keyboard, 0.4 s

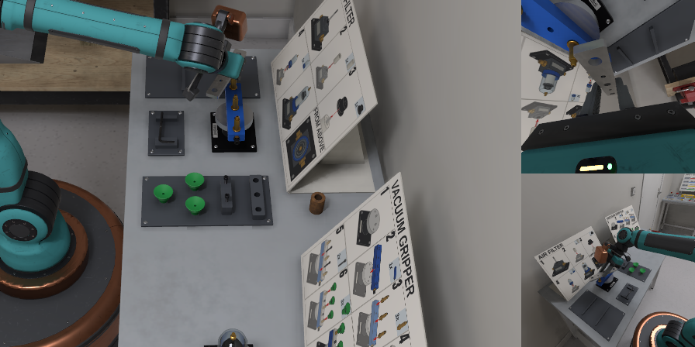R 10 1223 1411, 24 76 61, -93 1 36, 27. Camera 1370, 5 74 67, 100 -7 0

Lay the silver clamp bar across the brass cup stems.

> d12 f1 s28 q15 x27
